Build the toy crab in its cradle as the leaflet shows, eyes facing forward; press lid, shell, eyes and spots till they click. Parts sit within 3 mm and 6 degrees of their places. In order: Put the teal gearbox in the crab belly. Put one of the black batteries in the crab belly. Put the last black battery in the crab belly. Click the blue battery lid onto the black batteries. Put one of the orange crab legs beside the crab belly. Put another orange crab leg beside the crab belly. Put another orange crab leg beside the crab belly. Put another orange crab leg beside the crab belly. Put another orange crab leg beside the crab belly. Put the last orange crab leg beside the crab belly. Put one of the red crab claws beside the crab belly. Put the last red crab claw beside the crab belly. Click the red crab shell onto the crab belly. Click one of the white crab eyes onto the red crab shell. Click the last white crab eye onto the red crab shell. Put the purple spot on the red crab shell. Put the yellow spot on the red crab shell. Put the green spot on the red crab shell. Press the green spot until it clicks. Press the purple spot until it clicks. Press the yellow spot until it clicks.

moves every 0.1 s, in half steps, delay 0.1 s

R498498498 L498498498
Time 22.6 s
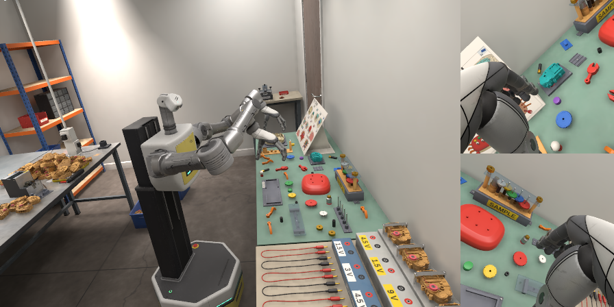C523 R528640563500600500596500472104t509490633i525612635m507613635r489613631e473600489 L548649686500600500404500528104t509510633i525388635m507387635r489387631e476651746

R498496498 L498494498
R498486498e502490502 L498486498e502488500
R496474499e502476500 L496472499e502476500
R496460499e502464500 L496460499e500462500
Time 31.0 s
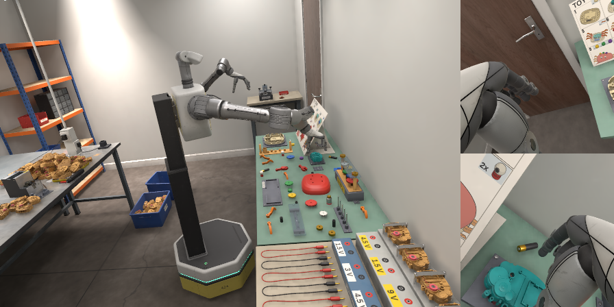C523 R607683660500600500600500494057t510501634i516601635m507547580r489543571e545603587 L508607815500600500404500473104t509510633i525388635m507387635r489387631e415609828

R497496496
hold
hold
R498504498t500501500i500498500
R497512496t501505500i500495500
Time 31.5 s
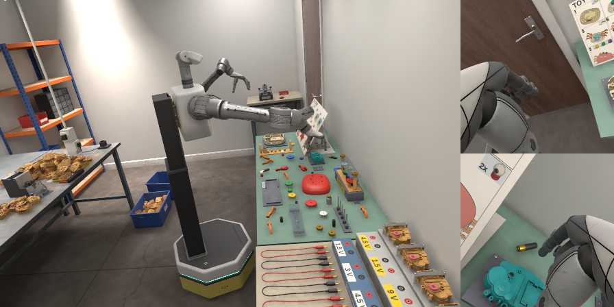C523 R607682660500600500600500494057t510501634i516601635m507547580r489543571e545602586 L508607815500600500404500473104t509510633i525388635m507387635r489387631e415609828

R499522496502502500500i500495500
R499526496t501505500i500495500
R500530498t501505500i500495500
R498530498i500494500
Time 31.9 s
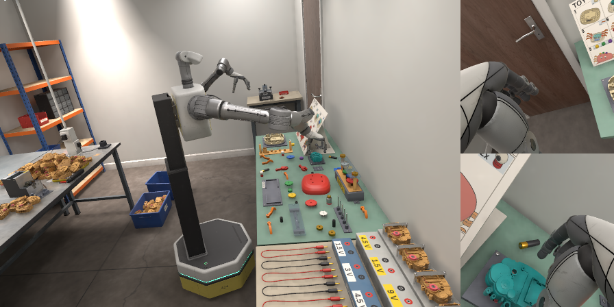C523 R607687660500600500600500493048t511506634i516595635m507547580r489543571e544605587 L508607815500600500404500473104t509510633i525388635m507387635r489387631e415609828

R498522498t501504500i500495500
R499512496t501504500i500495500
R500506498i500495500
R498502498t500503500i500495500
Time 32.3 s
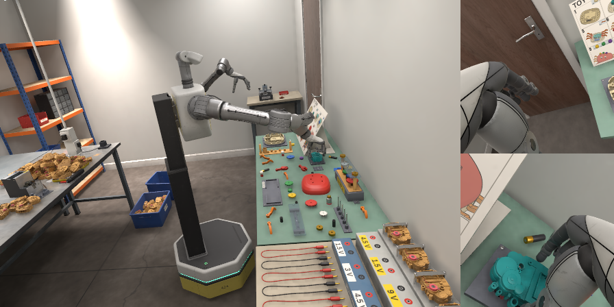C523 R607691660500600500600500493041t512511634i516589635m507547580r489543571e544607588 L508607815500600500404500473104t509510633i525388635m507387635r489387631e415609828

Rt500503500i500495500
Rt500498500i501500500
Rt500509500i501490499m500500499r500500499
Rt501520498i502480497m500500496r500500497
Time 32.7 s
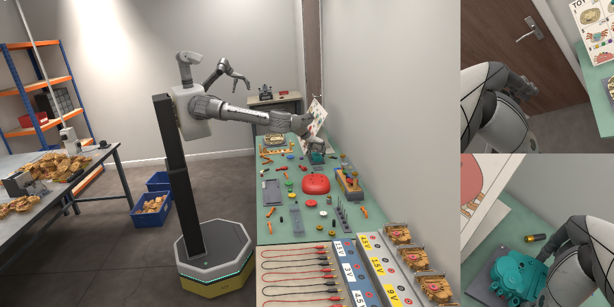C523 R607692660500600500600500493038t512511634i516585635m507547580r489543571e544608588 L508607815500600500404500473104t509510633i525388635m507387635r489387631e415609828

Rt502529495i503472494
Rt502528495m500500496r500500497
R500496498t502530494i503472493m500500497r500500497
R498488498t502529495i502471493m500500497r500500497
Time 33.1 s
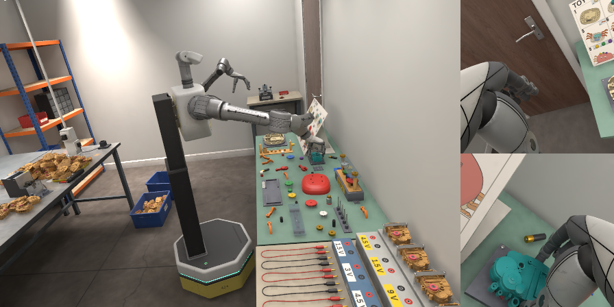C523 R607692660500600500600500493035t513514634i517583635m507547576r489544568e544608588 L508607815500600500404500473104t509510633i525388635m507387635r489387631e415609828

R496476501t502529495m500500497r500500497
R483450509t502529494m500500497r500501497
R463428522t502530494m500500497r500501497
R421428551t502530494m500500497r500501497
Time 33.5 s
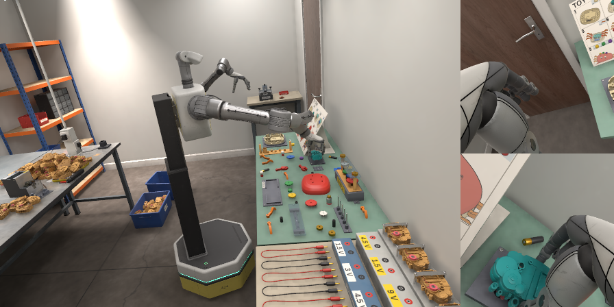C523 R606687660500600500600500493035t513514634i516583635m507547572r489544564e544605587 L508607815500600500404500473104t509510633i525388635m507387635r489387631e415609828

R381444580t502529494m500501497e513492530
R356468600t502529494r500501498
R349486611500502502500t502529494m500501498
R354498614t502529494r500502499
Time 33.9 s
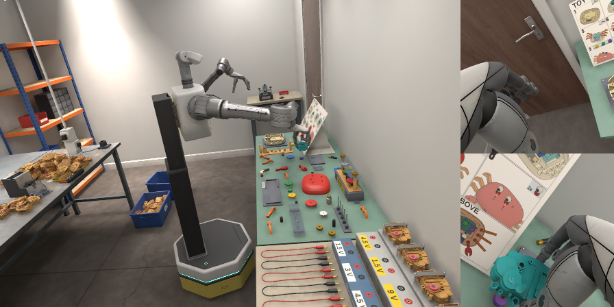C523 R581675677501600501600499493035t513514634i516583635m507548568r489545561e548603596 L508607815500600500404500473104t509510633i525388635m507387635r489387631e415609828

R364502613t502529495
R380500610t501529495
R398498609t501529494e508492642
R420498606t501529494e502474641
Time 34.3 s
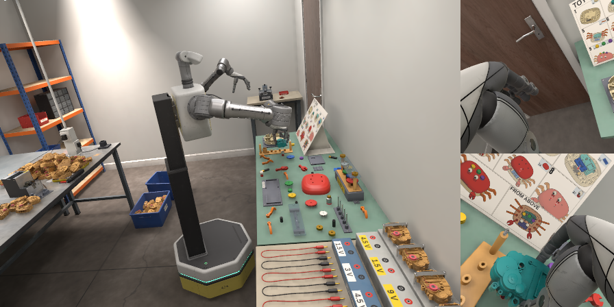C523 R555675701500600501600500492035t513514634i516583635m507548567r489547560e550607623 L508607815500600500404500473104t509510633i525388635m507387635r489387631e415609828

R440496605t501529494e493468635
R459498602t501529494e485476620
R479498598502502500500t501529494i504471493e478486605
R499498597t501529494e474500589
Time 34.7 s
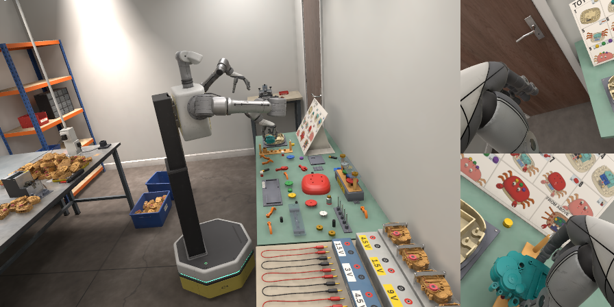C523 R544675720500600500600500492035t513514634i516583635m507548567r489547560e549603643 L508607815500600500404500473104t509510633i525388635m507387635r489387631e415609828

R517496596t501529495
R533496594t501529495
R545496594t501529494
R555496591504500499500t501529494
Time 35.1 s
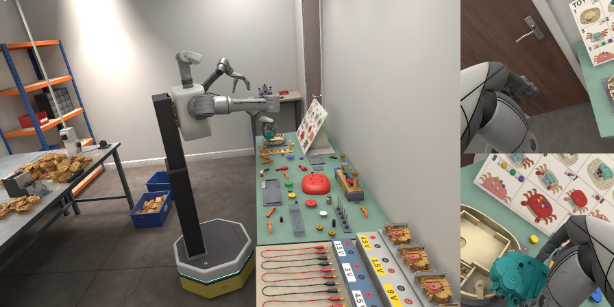C523 R548675743500600500600500491035t513514634i517583635m507548567r489547560e541602664 L508607815500600500404500473104t509510633i525388635m507387635r489387631e415609828

R560498584t501529494
R552508563t501529494
R537518541t501529494
R519524519t501529494
